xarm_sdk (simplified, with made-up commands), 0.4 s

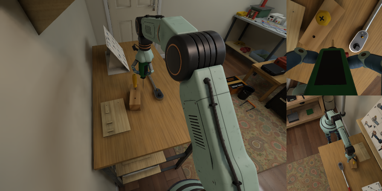R 615 25 245, 1 1 -100, -11 -99 -1, 39, tips 0 -34 137, 22 15 132, -19 12 131. Base. Head -16 48. Camera 47 189 702, 64 -18 -74, -27 -96 0
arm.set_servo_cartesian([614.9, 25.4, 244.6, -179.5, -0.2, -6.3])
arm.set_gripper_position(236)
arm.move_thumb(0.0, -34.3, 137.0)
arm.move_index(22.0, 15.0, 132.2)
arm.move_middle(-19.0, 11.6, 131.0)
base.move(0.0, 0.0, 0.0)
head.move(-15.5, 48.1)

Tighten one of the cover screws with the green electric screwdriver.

arm.set_servo_cartesian([642.5, -32.6, 231.0, -179.6, -0.5, 27.0])
arm.set_gripper_position(146)
arm.move_thumb(0.0, -10.3, 124.0)
arm.move_index(-3.0, -6.0, 106.2)
arm.move_middle(5.7, 1.4, 111.0)
